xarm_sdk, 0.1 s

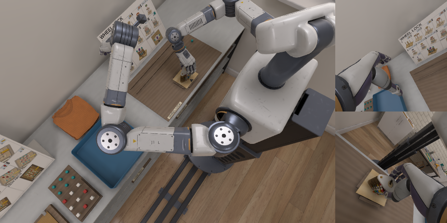R 412 -133 947, 0 12 -99, -100 1 0, 48, tips 16 16 124, 20 79 125, 4 79 126, -12 72 122, -28 75 109. L 586 145 1243, 0 0 -100, -100 0 0, 96, tips 15 12 123, 21 -106 124, 4 -106 125, -13 -107 122, -28 -104 102. Base. Camera 126 401 1880, 22 -25 -94, -81 -59 -3
right.set_servo_cartesian([411.8, -132.9, 946.7, -179.9, 6.9, -90.5])
right.set_gripper_position(427)
right.move_thumb(15.7, 15.6, 124.1)
right.move_index(19.9, 78.7, 125.4)
right.move_middle(4.2, 78.9, 125.6)
right.move_ring(-12.4, 72.4, 121.8)
right.move_little(-27.5, 74.8, 109.4)
left.set_servo_cartesian([586.2, 144.6, 1242.5, 180.0, 0.0, -89.9])
left.set_gripper_position(850)
left.move_thumb(15.1, 12.0, 123.1)
left.move_index(21.1, -105.7, 124.2)
left.move_middle(4.0, -106.2, 125.3)
left.move_ring(-12.5, -106.9, 121.6)
left.move_little(-28.1, -104.4, 102.2)
base.move(0.0, 0.0, 0.0)

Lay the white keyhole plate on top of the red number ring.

right.set_servo_cartesian([411.8, -132.8, 946.7, -179.9, 6.9, -90.5])
right.set_gripper_position(302)
right.move_thumb(15.6, 18.1, 124.0)
right.move_index(19.8, 76.7, 125.3)
right.move_middle(4.2, 76.9, 125.6)
right.move_ring(-12.4, 72.2, 121.7)
right.move_little(-27.4, 75.1, 109.4)
base.move(0.0, -0.1, 0.0)
